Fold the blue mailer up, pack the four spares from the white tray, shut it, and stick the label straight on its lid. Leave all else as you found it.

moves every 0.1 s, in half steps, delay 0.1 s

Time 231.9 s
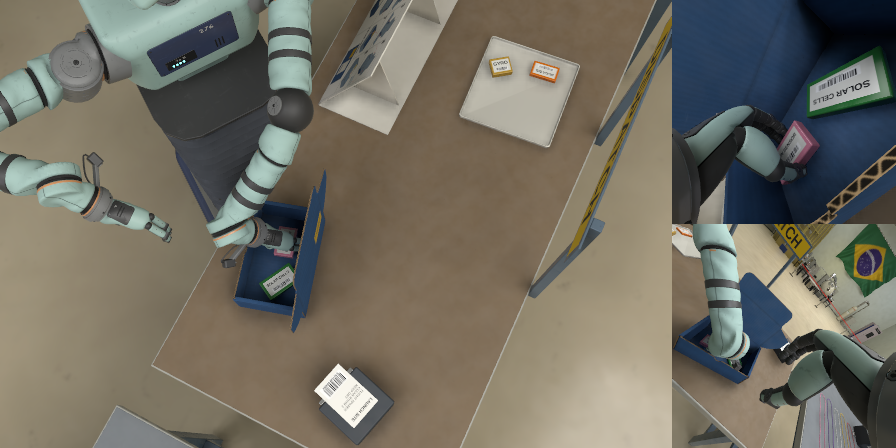C572 R393829348513599495592486463050t513508604i517570605m504571605e297793382 L448907362505596526402500520040t513490604i518437605m503436605e460826408

hold
Lt502489499
hold
hold
hold
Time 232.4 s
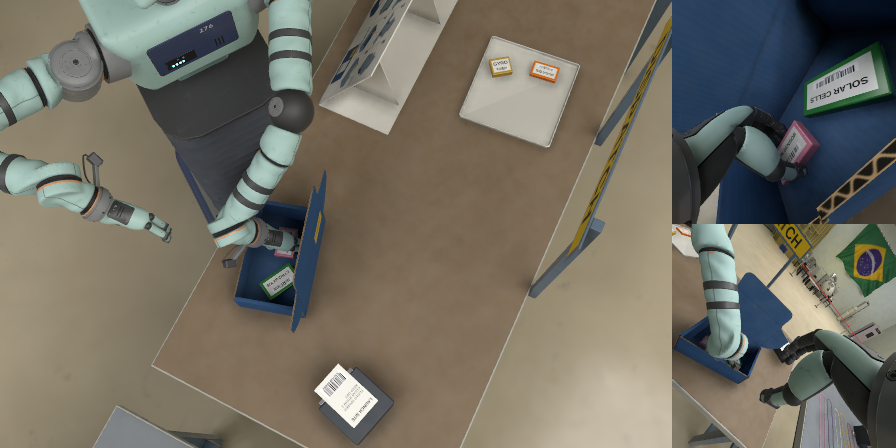C572 R393829348513599495592486463050t513508604i517570605m504571605e297793382 L448907362505597525402500520040t514490605i518437605m503437605e460826408

L502498504
hold
L502496504t499489499
hold
hold
Lt500495500i500503500m500502500
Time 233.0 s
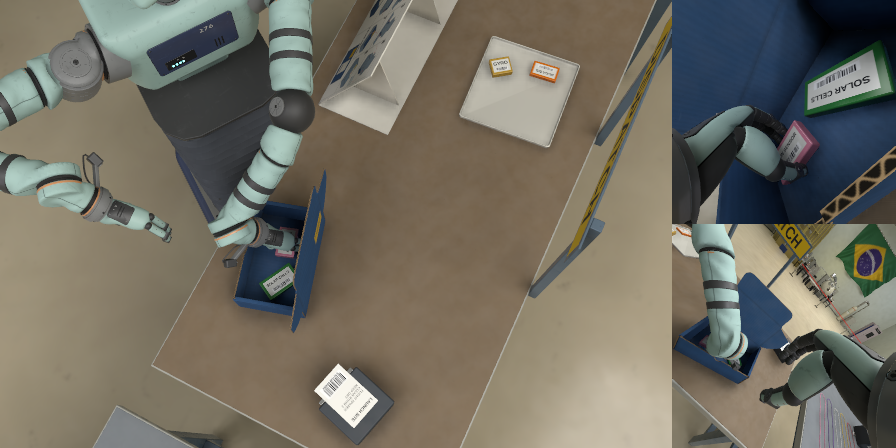C572 R393829348513599495592486463050t513508604i517570605m504571605e297793382 L448907362505597525402500520040t513490605i518437605m503437605e460825408

Lt501500500i500499500m500501500
Lt501501500m500499500
Lt501501500i500498500m500498500
Lt500502500i500498500m500497500
Lt500503500i500497500m500497500
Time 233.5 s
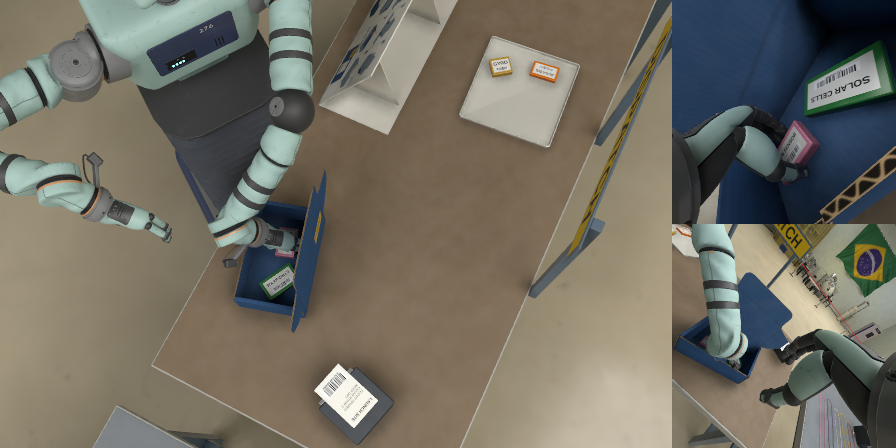C572 R393829348513599495592486463050t513508604i517570605m504571605e297793382 L448907362505597525402500520044t514492605i518435606m503435605e460825408

Lt500503500i500496500m500496500
Lt499500500i500496500m500496500
hold
Lt499498500
L500482503t500501500i500496500m500496500
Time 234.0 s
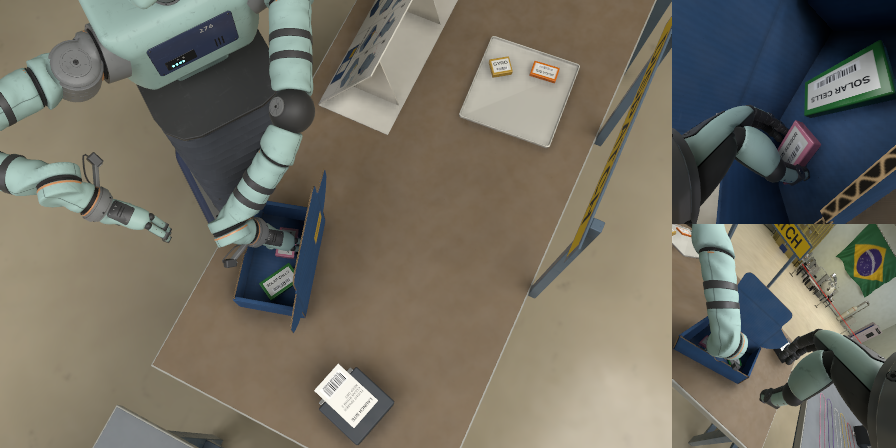C572 R393829348513599495592486463050t513508604i517570605m504571605e297793382 L448907362505597525402500520051t513493605i518430606m503430605e460825408

L500456503i500497500
L500428503t500503500i500496500m500496500
L502408504
L502400511t500503500i500497500m500497500
L505398524
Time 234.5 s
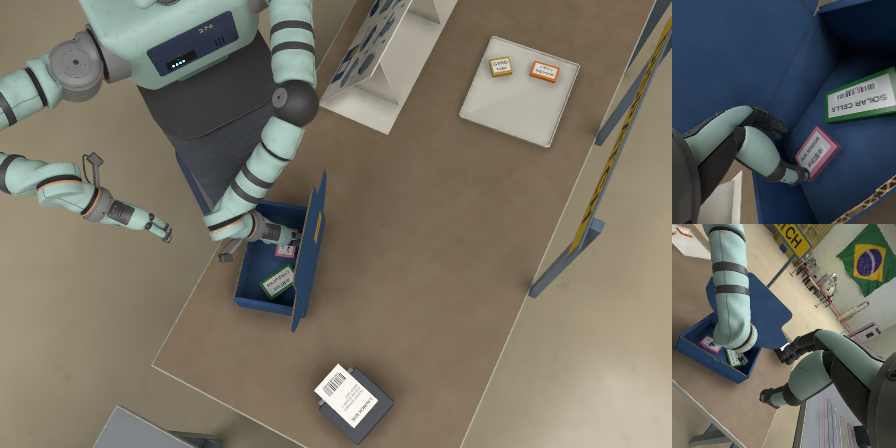C572 R393829348513599495592486463050t513508604i517570605m504571605e297793382 L448891363505597525402500520057t513495605i518425606m503425605e465809407

L510402544502502501500t500504500i500497500m500497500
L513412564502504501500e524394525
L516422576501504498500t500505500i500496500m501496500e508384536
L518426585501504498500t500503500e494382545
L518428585503504500500t500504500i500496500m500495500e495390554
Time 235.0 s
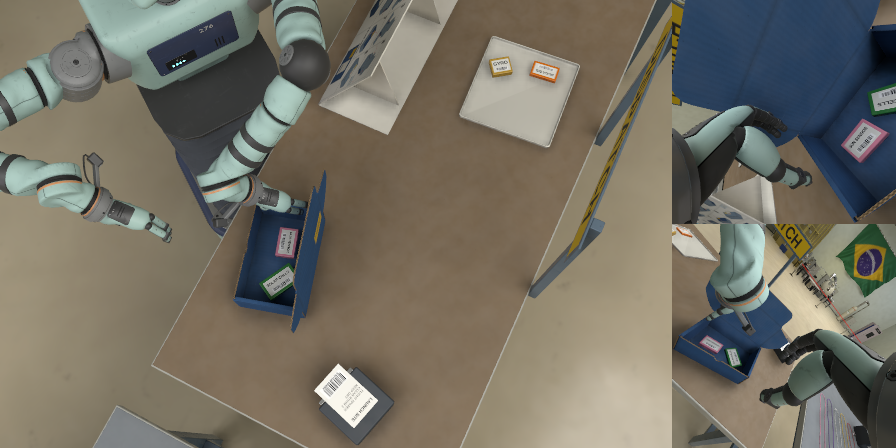C572 R393829348513599495592486463050t513508604i517570605m504571605e297793382 L451867378506597524403500523067t513501605i518421606m503421605e470778416

L518428585503504500500m500497500e495400561
L522430585503504500500t500504500i500496500m500496500e509414566
L530434584503504500500
L549446578503504500500t500502500
L572464567m500499500
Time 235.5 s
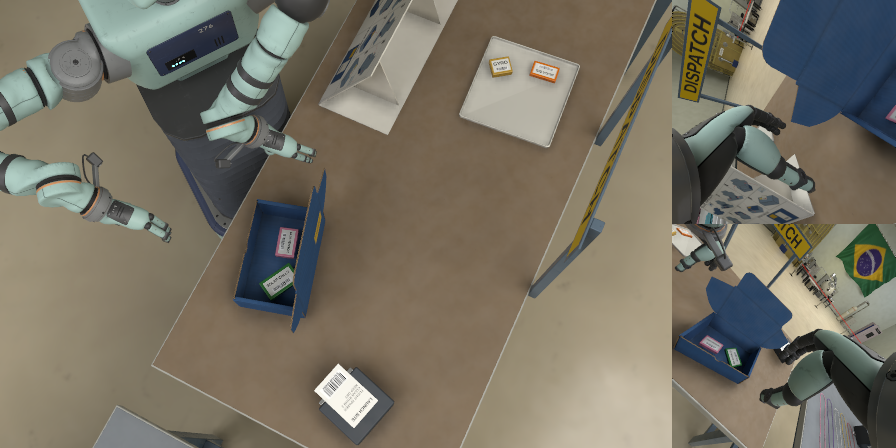C572 R393829348513599495592486463050t513508604i517570605m504571605e297793382 L458849400507597524404500528078t513506605i518415606m504416605e476756435

L589480558503502500500
L597490551e587502564
L599494548501502498500e591512569
L601494549e587518578
L601494549501502498500
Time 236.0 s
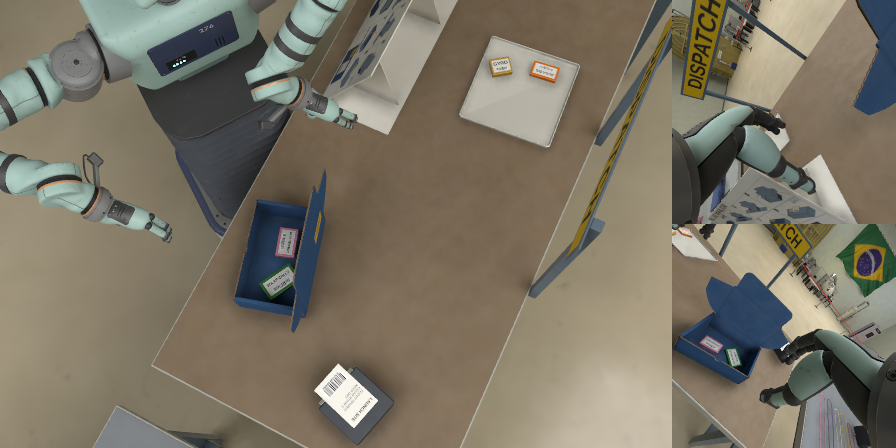C572 R393829348513599495592486463050t513508604i517570605m504571605e297793382 L483845414507597524405500530078t513506605i518415606m504415606e500756455

L601494549
L599494548501502498500e579550602
L599496548e583578610
L601498549501502498500e571594616
L603496548e547590616
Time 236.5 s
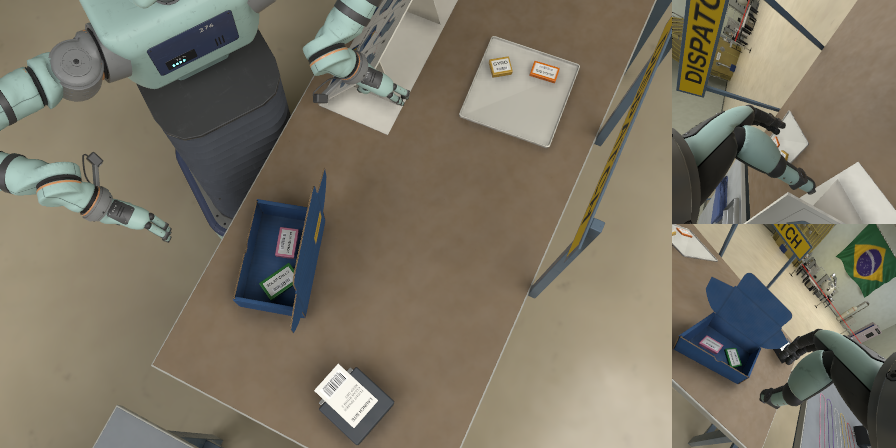C572 R393829348513599495592486463050t513508604i517570605m504571605e297793383 L510844426507597524405499531078t513506605i518415606m504415606e521773485

L602494547500502497500
L599494548
L598494549501502498500
L601494549
L601494549501502498500
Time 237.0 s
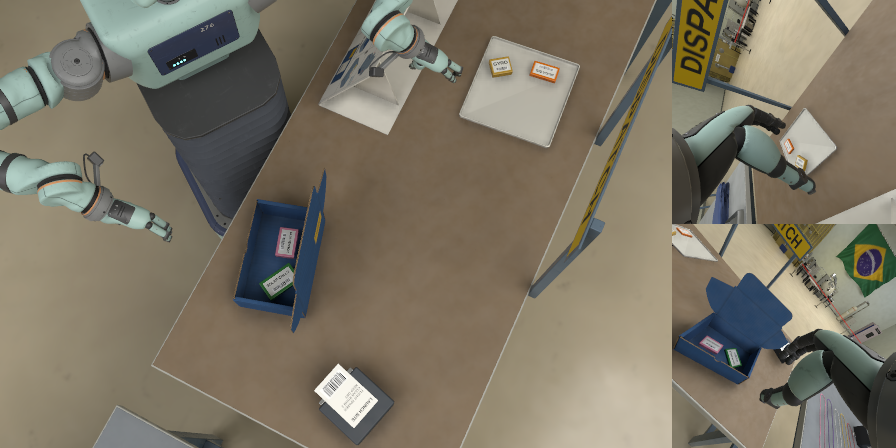C572 R394828349513599495592486463050t513508604i517570605m504571605e297793382 L537843438507597524406499533078t513506605i518415606m504415606e523791511

L601494549
L601494549501502496500
L599494548
L599500548501502498500
L596512548
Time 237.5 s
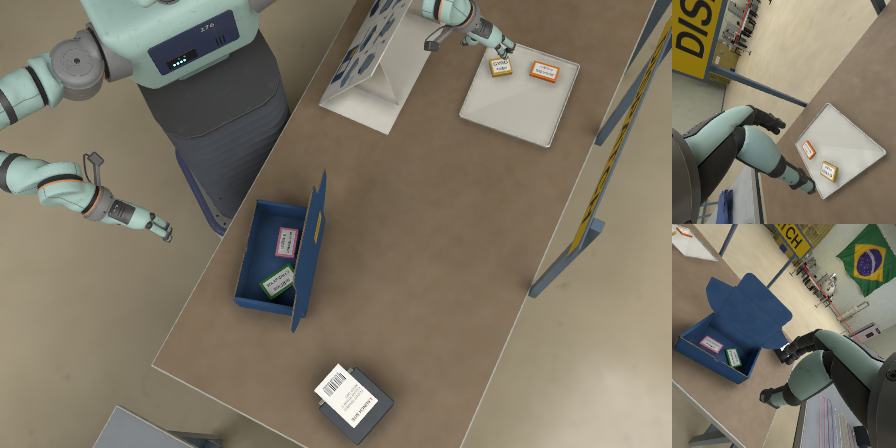C572 R394828349513599495592486463050t513508604i517570605m504571605e297793382 L565842450508597524406499535078t513506605i518415606m504415606e520797521

L587534546
L574558541
L563576539
L557582537
L556584536500502497500
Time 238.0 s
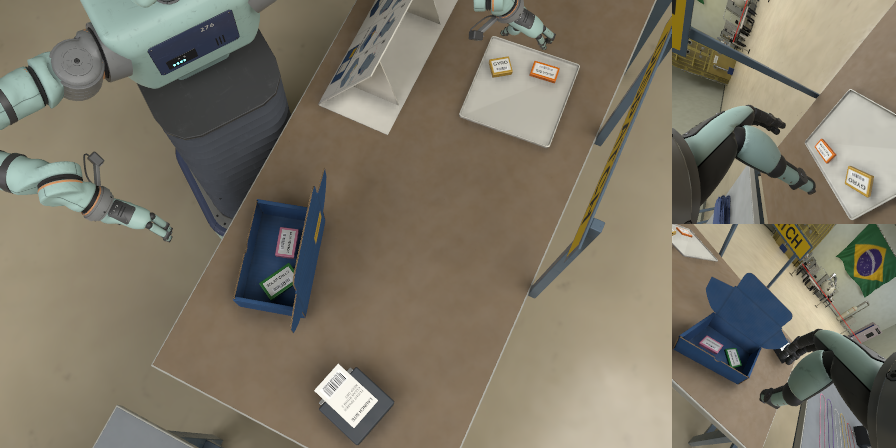C572 R394828349513599495592486463050t513508604i517570605m504571605e297793382 L586857461508597524406499535078t513506605i518415606m504415606e521796518

L556586536
L554586534e530502445
L554584534e530518442
L553588536e531536441
L554586534e529548437
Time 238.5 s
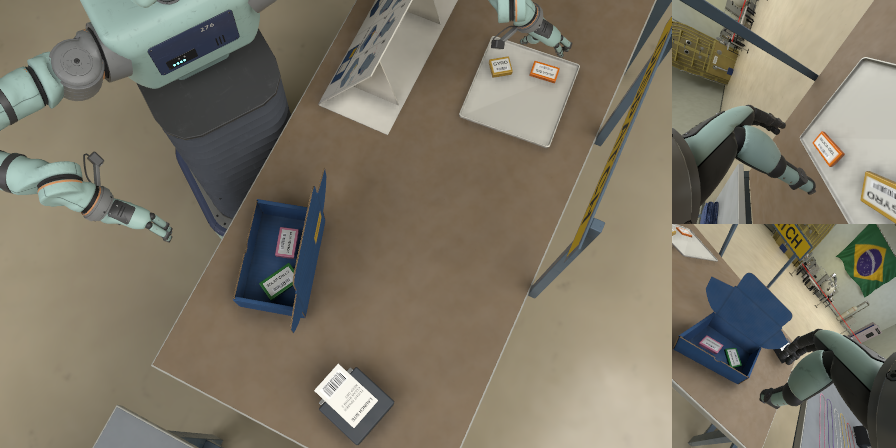C572 R394829348513599495592486463050t513508604i517570605m504571605e297793382 L601881469508597524407499536078t513506605i518415606m504415606e528799504

L542566528e523550452
L519528514
L504504505
hold
hold
